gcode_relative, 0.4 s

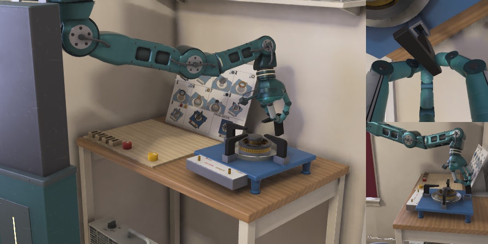R 622 -370 162, 45 -16 -88, 88 22 41, 9, tips 0 -10 149, 19 11 153, -7 4 151. Base. Camera -923 -949 646, 81 50 -29, 52 -85 0

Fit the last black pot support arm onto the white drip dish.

G91 G1 X-5.9 Y1.3 Z-4.7 A1.0 B-0.8 C0.8 S0.0
